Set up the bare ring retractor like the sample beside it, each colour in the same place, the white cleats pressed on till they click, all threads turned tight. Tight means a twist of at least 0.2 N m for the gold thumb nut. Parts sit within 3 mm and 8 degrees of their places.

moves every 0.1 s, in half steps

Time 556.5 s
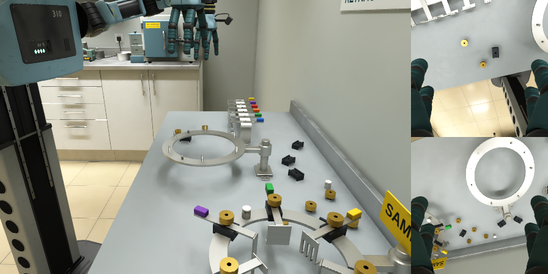C523 R489518429500600500530500595112t519434631i519566631m481566631r481434631e420473396 L500534518500600500469500405112t519566631i519434631m481434631r481566631e443490568

R496500497 L496498499
B502499501
B508497504
B516495508
L503500494 B523492513
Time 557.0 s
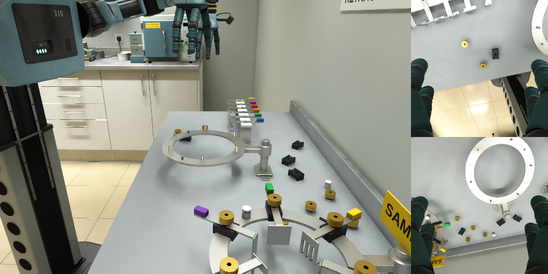C523 R493518429500600500529500596112t519434631i519566631m481566631r481434631e424473395 L502534518500600500471500404112t519566631i519434631m481434631r481566631e444490566

B530490516
R501500496 B537488519
B543487522
R496498499 B547485525
B550484527
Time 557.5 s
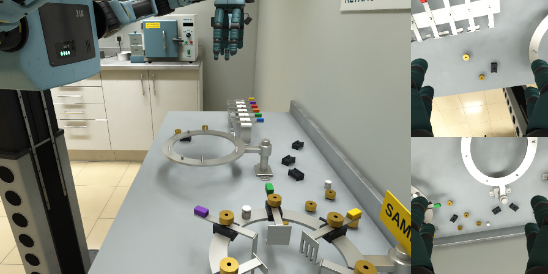C523 R515518426500600500521500598112t519434631i519566631m481566631r481434631e447473388 L518534515500600500479500402112t519566631i519434631m481434631r481566631e455490560

B552483528
B553483528
B552484527
B551484527
B548484526
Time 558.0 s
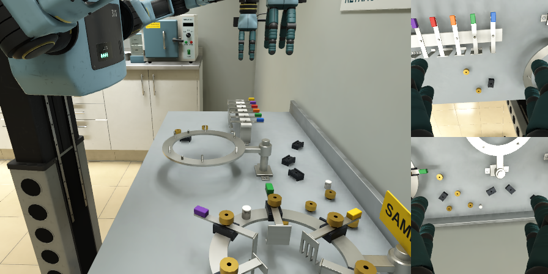C523 R544518426500600500510500599112t519434631i519566631m481566631r481434631e480473381 L537534515500600500489500401112t519566631i519434631m481434631r481566631e469490553

B545485524
B540487521
B534489518
B527491515
B520493511
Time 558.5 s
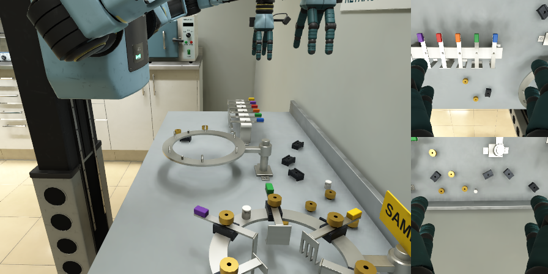C523 R563518428500600500503500600112t519434631i519566631m481566631r481434631e504473377 L549534516499600500496500400112t519566631i519434631m481434631r481566631e480490549

B513496507
hold
hold
hold
hold
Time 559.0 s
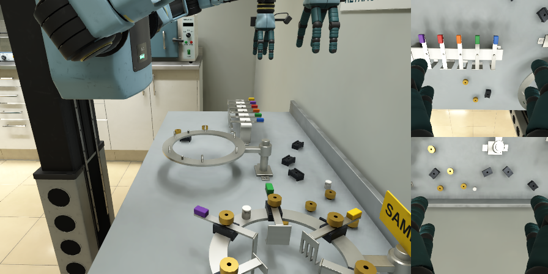C523 R564518428500600500503500600112t519434631i519566631m481566631r481434631e507473377 L550534516500600500497500400112t519566631i519434631m481434631r481566631e481490549

hold
hold
hold
hold
hold
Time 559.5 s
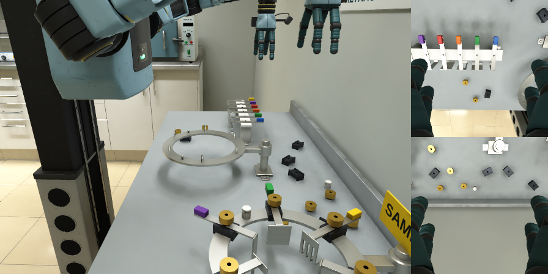C523 R565518428500600500503500600112t519434631i519566631m481566631r481434631e508473377 L551534516500600500497500400112t519566631i519434631m481434631r481566631e482490548

R496514487500480498500t500512500i500488500m500488500r500512500 L501514482500496502500t500488500i500512500m500512500r500488500
R497534477501456496500 L507536465499492504500
R497556463501422492500t500511500i500489500m500489500r500511500 L517564438501484508500t500489500i500511500m500511500r500489500
R496568453503398490500t500510499i500490499m500490499r500510499 L523584418500476512500t500489499i500510499m500510499r500490499
R495572451506380489500t500511500i500490500m500490500r500510500 L525598407498468514500t500489500i500511500m500511500r500489500
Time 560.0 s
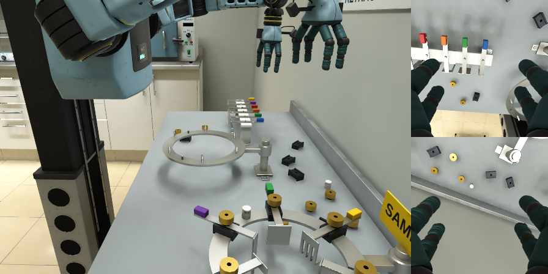C523 R565528422504600502456500590084t519450631i519551631m481551631r481449631e509475368 L554545506494600500508500400084t519549631i519449631m481449631r481551631e489490544

R495570451508374489500t500511500i500489500m500489500r500511500 L526604403498464516500t500489500i500511500m500511500r500489500
R494566455509370491500t500512500i500489500m500489500r500511500 L524606400496460518500t500488500i500512500m500512500r500488500
R496564459511370493500t500511500i500489500m500489500r500511500 L526606401493458519500t500488500i500511500m500511500r500489500e578536422
R497562461513370496500t500512500i500489500m500489500r500511500 L526606401494458517500t500488500i500511500m500511500r500489500e570544419
R497560461514370498500t500511500i500489500m500489500r500511500 L526608403492458517500t500489500i500512500m500512500r500488500e562552416
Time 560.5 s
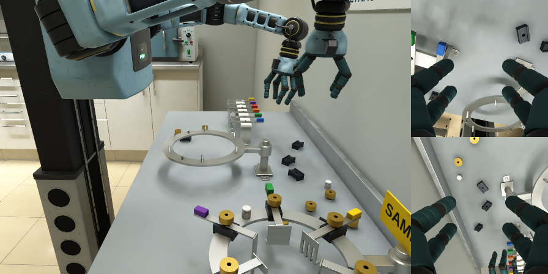C523 R564543413502599514401500513051t519468631i519535632m481535632r481465632e510485351 L560569484480598493537500407050t519531631i519465631m481465631r481535631e505497529

R497558461514370500500t500505500i500489500m500489500r500511500 L526608403492458515500t500495500i500511500m500511500r500489500
R499556462514370502500t500504500i500495500m500495500r500505500 L523608404490460515500t500496500i500505500m500505500r500495500
R499556465511370506500i500498499m500498499r500502499 L521608406490464513500
R498556467511370508500t500509498i500489497m500489497r500511497 L518606414490468511500t500491498i500510497m500510497r500490497
R498554469509368509500t500501500i500498500m500498500r500502500 L510592431493476507500t500499500i500502500m500502500r500498500
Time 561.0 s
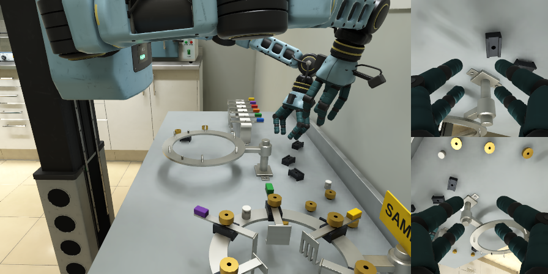C523 R564555406481597516435500424031t519477631i519524630m481524630r481476630e512497351 L565592464472594480561501421031t519523630i519476630m481476630r481525630e515512509

R498554469507368511500i500499500m500499500 L503572450495484503500
R496554469504368513500r500497501 L498544473t500504501
R496554471502370512500
R496554471498370512500
R494556471496370512500
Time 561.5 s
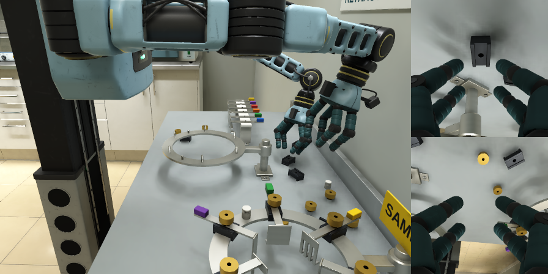C523 R564568398467594491527500404035t519474631i519526631m481526631r481474631e515505365 L565600459473593477565500424035t519526631i519474631m481474631r481526631e516519502

R494556469492368511500
R495558467490368511500
R495558467489368509500e499504494
R493560465487370506500e498492473
R493564463487370504500e496490457
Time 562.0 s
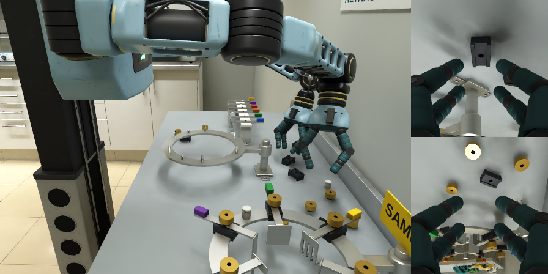C523 R564581390488590457596499471035t519474631i519526631m481526631r481474631e515508367 L566600459473593477565500424035t519526631i519474631m481474631r481526631e516519502

R494568459488370502500
R494574457488372500500
R494574455488378498500
R496568459490402497500
R498556467494430497500
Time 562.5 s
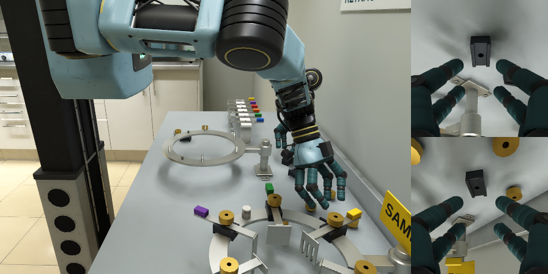C523 R565597381529585457583500556035t519474631i519526631m481526631r481474631e513506354 L566600459473593477565500424035t519526631i519474631m481474631r481526631e516519502

R501536480498462498500
hold
R498504498500496500500
hold
L496498499
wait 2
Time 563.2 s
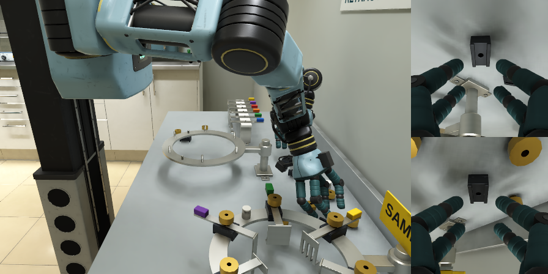C523 R565600379535585460576500565035t519474631i519526631m481526631r481474631e512507351 L565600459473593477565500424035t519526631i519474631m481474631r481526631e516519502

R498496500 L496498499
R496496499 L494496499
hold
hold
hold
R503508494 L496508497500496500500
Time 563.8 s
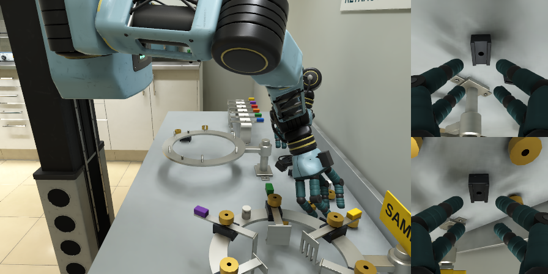C523 R565600379535585460576500565035t519474631i519526631m481526631r481474631e512507350 L565600459473593477565500424035t519526631i519474631m481474631r481526631e516519502

R506516489500498500500 L497520495498494500500
R508524485 L493528493498494500500
R510526485 L491532493
R510526487 L491528493
R508522489t500507500i500495500m500495500r500506500 L491524495t500494500i500507500m500507500r500493500
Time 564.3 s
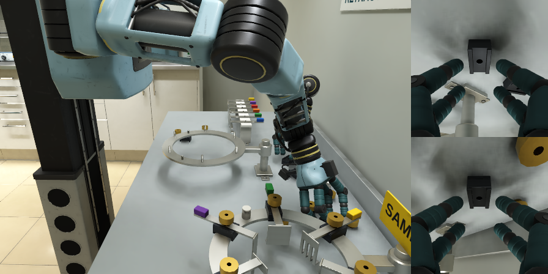C523 R567605377535585460575500566035t519474631i519526631m481526631r481474631e512510351 L564606457473593475567500426036t519526631i519474631m481474631r481526631e515522501

R505514491t500513500i500489500m500489500r500512500 L491516495t500488500i500513500m500513500r500487500
R501510494i500489500m500489500r500512500e497516495 L492510497t500492500i500507500m500507500r500493500
Rt500501500i500496501m500496501r500505500 Lt500493497i500512496m500512496r500488496
Ri500501500m500496500r500504500 Lt500485493i500525488m500522489r500478489
Rt500508497i500489496m500493497r500508497 Lt500476488i500537478m500533480r500467480
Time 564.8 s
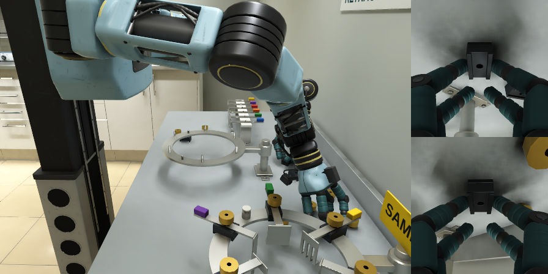C523 R568607376535585460575500566024t519481632i519521632m481517631r481484631e512512350 L564608457474593475567499426021t519519631i519482631m481490628r481510628e515524500

Rt500520492i500475489m500478489r500522489 Lt500476488i500536478
Rt500528487i500463480m500468481r500532480 Lt500474487i500538477m500523485r500477485
R496494501t500528486i500461477m500472482r500528481 L496496501
R490478511i500460476m500476484 L499478506t500475488
R483454520500502500500t500526486r500524483 L503454508
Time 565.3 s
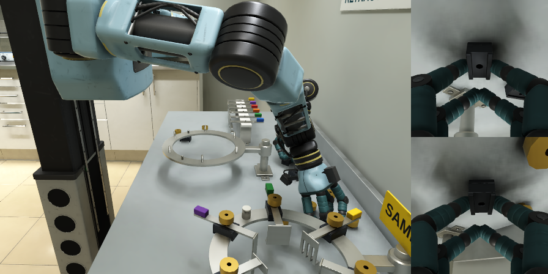C523 R568607376535585460575500566019t519485631i519520631m481505627r481495627e512512350 L564607457473593475567500426019t519517630i519482631m481495626r481505626e515523501

R474418531500514500500 L497418510500502500500
R465392535500526500500 L481390507500506500500
R448380539500540500500 L456376500500512500500e498420558
R428386538498548500500 L432378493500516500500
R405404541498554500500 L407396489500518502500
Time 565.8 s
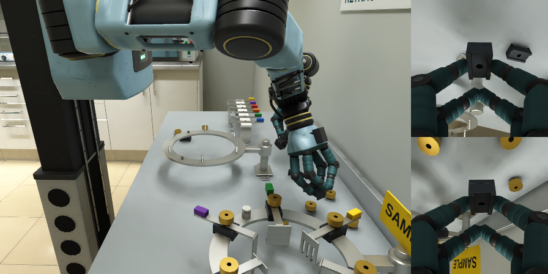C523 R559585383527585454587499549019t519485631i519520631m481505627r481495627e512501350 L559586457473594477563499422019t519517630i519482631m481495626r481505626e514509513

R387422545500558502500 L386418490500518502500
R376436549500562502500 L370446492500518502500
R371444553500564502500 L359468495500518502500
R369450554498568502500e507486533 L357484498500518502500
R369452554498570502500e505474535 L363494501500516502500
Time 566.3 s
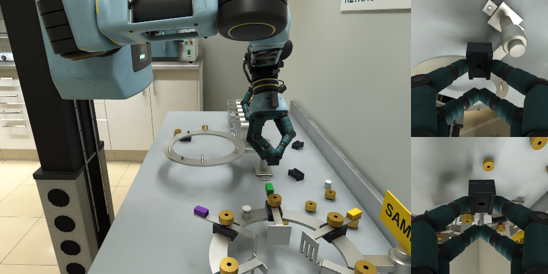C523 R533571394504585448600499506019t519485631i519520631m481505627r481495627e513496353 L532574456471594481552499415019t519517630i519482631m481495626r481505626e507500527

R367456556498570502500e505478535 L385504500
R367460558500570502500e504486529 L415510500499506504500
R368464562500570502500 L450508499
R372470567500570502500
R373478573500568502500
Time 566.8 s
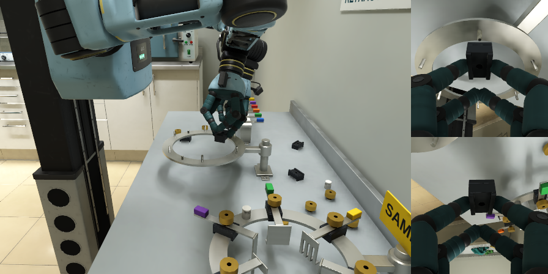C523 R504563407478585452590499456019t519485631i519520631m481505627r481495627e514493360 L515576456469593482548499412019t519517630i519482631m481495626r481505626e503500532

R374486577500566502500
R375496584502562502500e506508547
R377508586502558502500 Le503492494
R388532581502554502500
R401556571502548502500
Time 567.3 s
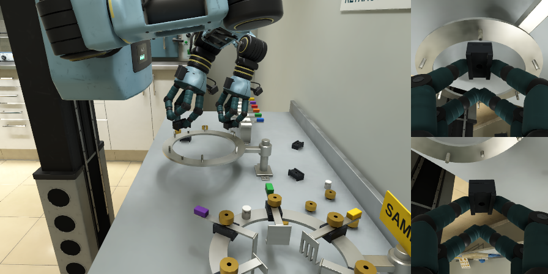C523 R478563425459585467562499422019t519485631i519520631m481505627r481495627e515495371 L515576456468593482548499412019t519517630i519482631m481495626r481505626e503499532

R433568549502536502500
R462566527502524500500
R484544510502514500500t500525487
R492522501
hold
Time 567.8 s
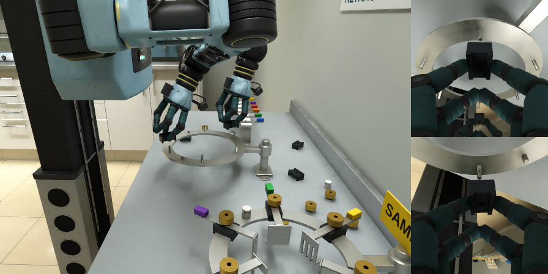C523 R469575432453585475547500412019t519485631i519520631m481505627r481495627e515502377 L515576456468593482548499412019t519517630i519482631m481495626r481505626e504499532

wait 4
L498500498
R498500498
L498500498
hold
hold
L500500498502502498500
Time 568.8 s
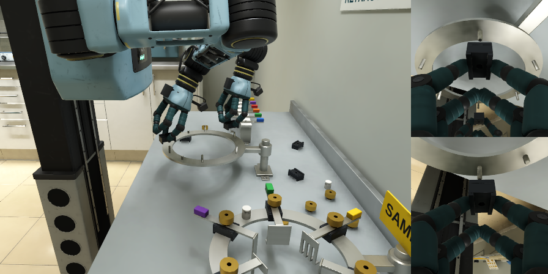C523 R469575431453585475547500412019t519485631i519520631m481505627r481495627e515502377 L515576456468593482548499412019t519517630i519482631m481495626r481505626e504499532

L504502501
R498502498 L506504501
R500504500498500500500 L506506501
R500508502 L506506503
R502510502498498498500 L506506503502502500500
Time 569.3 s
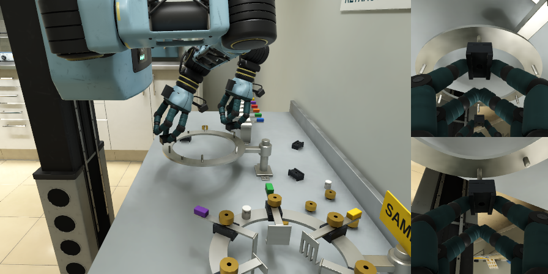C523 R469576432453585474547499412019t519485631i519520631m481505627r481495627e515503377 L517577457468593483547500412019t519517630i519482631m481495626r481505626e504499531

R502510502498498498500 L506506503
R502510502 L506506501
R500510502498500500500 L506506501t500476489i500538476
R498512500 L502508500
R498512500t500525488i500460475 L500510500
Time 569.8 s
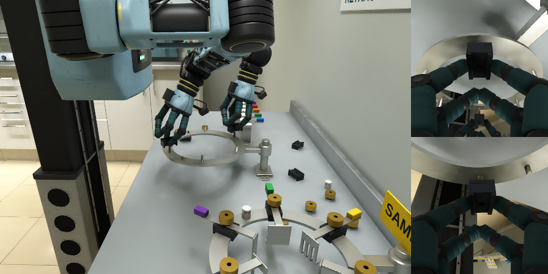C523 R469579432454584473548498412019t519485631i519520631m481505627r481495627e515504380 L518579457468593484546501411019t519518630i519482631m481495626r481505626e505500530

R498512500 L498512498
R498512498 L498512498
R498512498 L498512498
R498512498 L498512498
R498512498 L498512498
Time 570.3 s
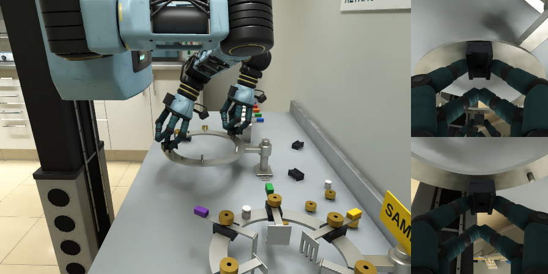C523 R470582433454584473547498412019t519485631i519520631m481505627r481495627e515506380 L518582457468593484546501411019t519517630i519482631m481495626r481505626e505501530

R498512498 L498512498
R498512498 L498512498
R498512498 L498512498
R498512498 L498512498
R498512498 L498512498
